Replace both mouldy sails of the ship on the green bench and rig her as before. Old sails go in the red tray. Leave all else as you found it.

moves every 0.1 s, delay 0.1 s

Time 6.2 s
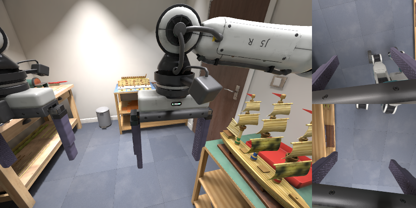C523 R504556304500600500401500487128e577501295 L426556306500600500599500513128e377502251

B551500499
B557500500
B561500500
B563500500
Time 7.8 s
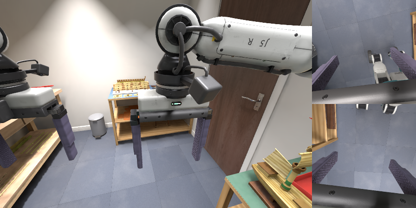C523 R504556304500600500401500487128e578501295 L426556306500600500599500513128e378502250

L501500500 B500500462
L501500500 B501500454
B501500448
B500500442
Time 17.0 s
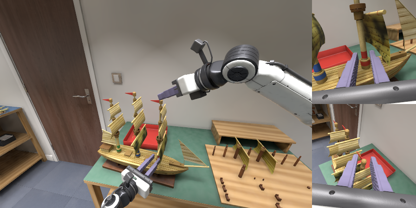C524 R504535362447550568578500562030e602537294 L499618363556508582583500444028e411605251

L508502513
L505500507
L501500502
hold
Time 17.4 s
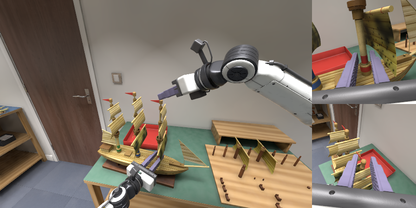C524 R504535362447550568578500562030e602537294 L503618368556508582583500444028e417604255

hold
L500500500500500500472
hold
hold
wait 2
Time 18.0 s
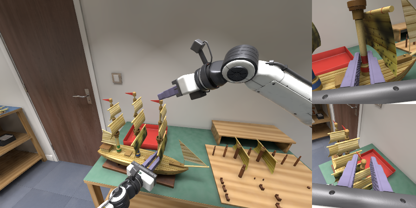C524 R504535362446550568578500562030e602537294 L503618368556509582583500444015e417604255

hold
hold
hold
R496505505
R493510509
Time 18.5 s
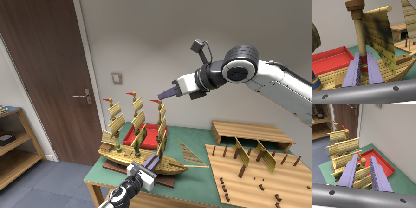C524 R504535363446550568578500562030e602537294 L503618368556509582583500444015e417604255

R493511509
R494508507
R495507506
R495507505
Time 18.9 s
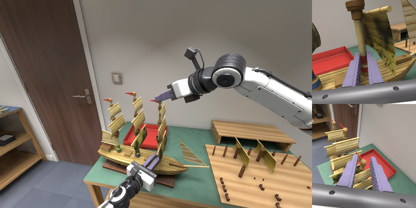C524 R501540367447551568578500562030e600539295 L502618368556509582583500444015e417604255

R497505503
hold
hold
hold
R500500500500501500470
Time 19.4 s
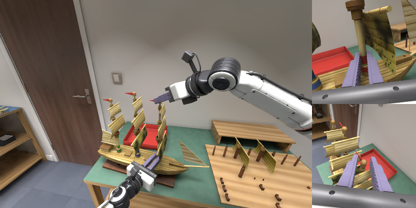C524 R500542368446550568578500562030e599540296 L502618368556509582583500444015e417604255

hold
hold
hold
hold
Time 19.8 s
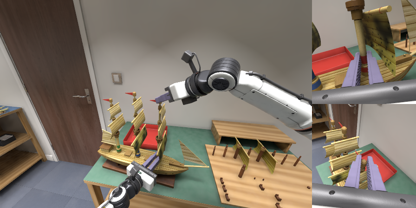C524 R500542368447550568579500561014e598540296 L503618368556508582583500444015e417604255

hold
R500498500
R500496500
R500495500
R500494500
R500489500500500501500
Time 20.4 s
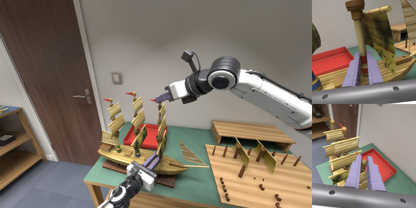C524 R500541368447551568579500561014e598540296 L503618368556508582583500444015e417604255

R500480500
R501479500
hold
hold
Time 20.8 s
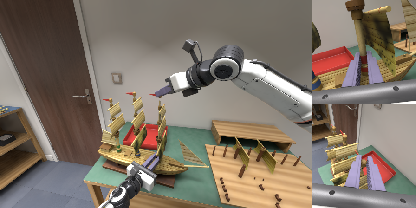C523 R500535368447550568579500561014e597537297 L502618368556508582583500444015e417605255

hold
hold
R500500500
R501499501
R509496507
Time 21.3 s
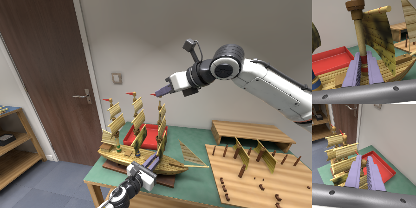C524 R500535368447550568579500561014e597537297 L503618368556509582583500444015e417604255

R520495513
R533500515500502500500
R543509516500504500500
R546521512500506500500
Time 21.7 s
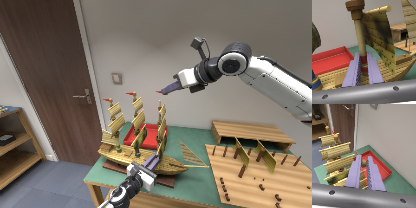C524 R509534372448551569580500560014e601537294 L503618368556509582583500444015e417604255

R544530507500507500500
R540536502500508499500
R537540499500509499500
R534543498499509499500
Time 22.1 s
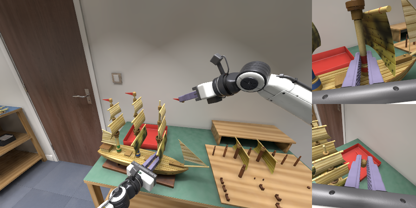C524 R530548375457551575586500550014e615545281 L502618368556509582583500444015e417604255

R532544497499509500500
R531544497500510500500
R531545496500510499500
R531545496499510499500
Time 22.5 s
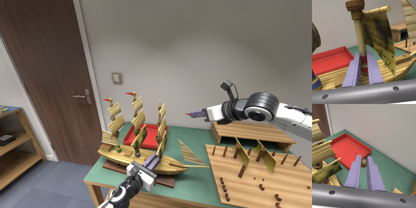C524 R545568374468551580593500537014e622549270 L502618368556509582583500444015e417604255

R531545496499510499500
R530545495500510500500
R530545495500509500500
R530545495500509499500
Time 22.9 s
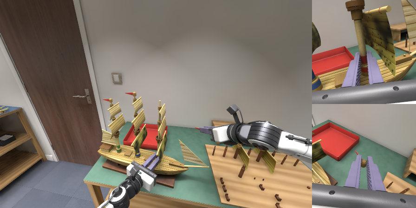C524 R557585372479551583597499524014e625551264 L503618368556509582583500444015e417604255

R530545495500509499500
R530545494500508500500
R530545494500507500500
R529545494499506500500
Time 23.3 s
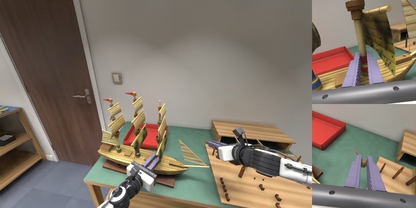C524 R570606369490551585599499512014e627554258 L503618368556509582583500444015e417604255

R529545495499506500500e500506497
R528544495500504499500
R526541495500503499500
R521534495500502500500
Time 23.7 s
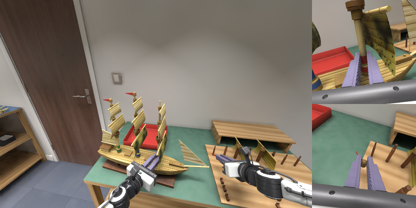C524 R584628366498552585600498504014e627558256 L503618368556509582583500444015e417605255

R515524496
R507512498
R502503499
hold
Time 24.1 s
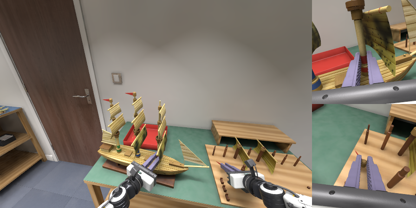C524 R590637365499552586600499502014e626560256 L502618368556509582583500444015e417605255

hold
R500506501
R500513501
R500516500
R500514500
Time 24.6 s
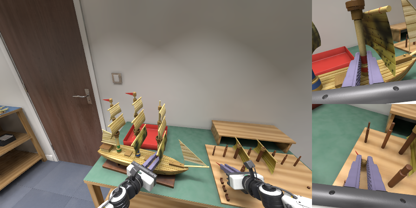C524 R590640365499552585600498502014e626562256 L503618368556509582583500444015e417605255

R500510500
R500507499499500500500
hold
hold
